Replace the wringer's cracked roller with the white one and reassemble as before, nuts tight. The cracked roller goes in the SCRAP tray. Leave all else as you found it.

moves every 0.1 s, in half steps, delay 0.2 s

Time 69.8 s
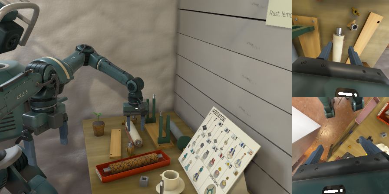C520 R435603422501600500543500590110e412558351 L490650554500600499401500484051e428569588

L501504516
L500500504
hold
hold
L495500516
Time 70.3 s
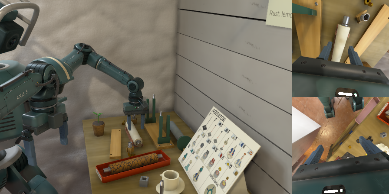C520 R435603422501600500543500590110e412558351 L490653561500600499403500475051e426568588

L489502536
L486514551
L486528555e484502503
L489546536
L497558516
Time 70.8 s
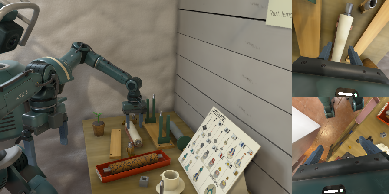C520 R435603422501600500543500590110e412558351 L487656571500600499403500475051e423567589

L500552504
L500536502
L498518500
hold
hold
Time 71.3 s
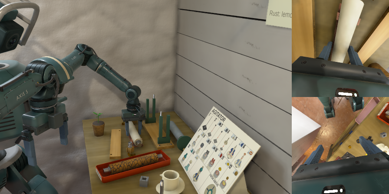C520 R435603422501600500543500590110e412558351 L486667573500600499403500475051e427569588

hold
L500500500500500500460
L500500500500500500460
L500500500500500500460
L500500500500500500460
hold
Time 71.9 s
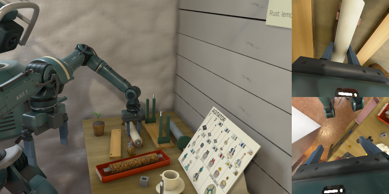C520 R435603422501600500543500590110e412558351 L486667573500600499403500475040e427568588

hold
L500488500
L500468500
L502434500
L502406498
L504386500e458488502
L510382502e466494501
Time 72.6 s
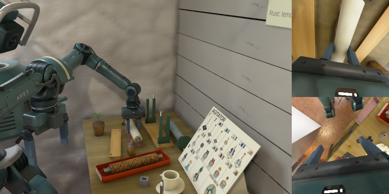C520 R435603422501600500543500590110e412558351 L487658573500600499403500475039e422566589

L524388507
L545400512
L565414518
L583430519
L589446523
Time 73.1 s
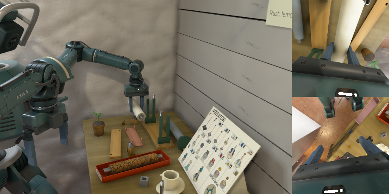C520 R435603422501600500543500590110e412558351 L492633575500600499403500475039e419565589

L587460523
L569478517
L544502510
L522512507
hold
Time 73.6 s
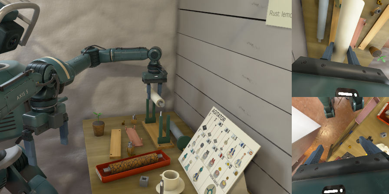C520 R435603422501600500543500590110e412558351 L514621580500600499403500475039e440572585

hold
hold
hold
L500514498
L498532498
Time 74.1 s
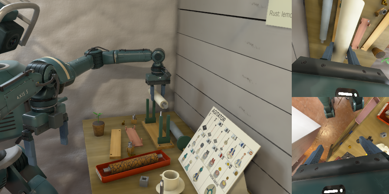C520 R435603422501600500543500590110e412558351 L516623581500600500403500475039e441572585

L498538500
L498532500
L500526500
L498524500
L500512500
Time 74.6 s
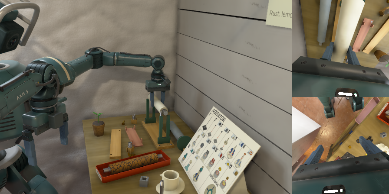C520 R435603422501600500543500590110e412558351 L516632581500600500403500475039e441572585

hold
hold
hold
L500492498
L500484498
hold
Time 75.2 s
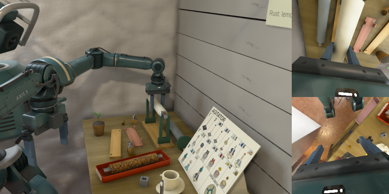C520 R435603422501600500543500590110e412558351 L516634581500600501403500475039e441572585

L500490498498500498500
L500500498
L500506498
L500504498
hold
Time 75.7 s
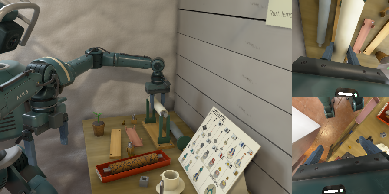C520 R435603422501600500543500590110e412558351 L516634581501600499403501475039e441572585

L498494500
hold
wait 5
L500512500
L500530498
L498546498
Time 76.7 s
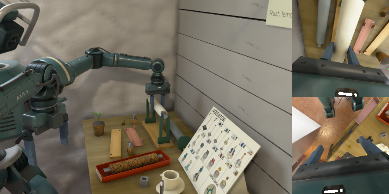C520 R435603422501600500543500590110e412558351 L516636581501600499403501475039e441572585

L498550500
L500554500
L500556500
L500552500
L498546500
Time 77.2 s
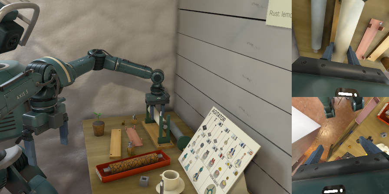C520 R435603422501600500543500590110e412558351 L516651581501600499403501475040e444574584

L498532500
L498518500
L500506498
hold
hold
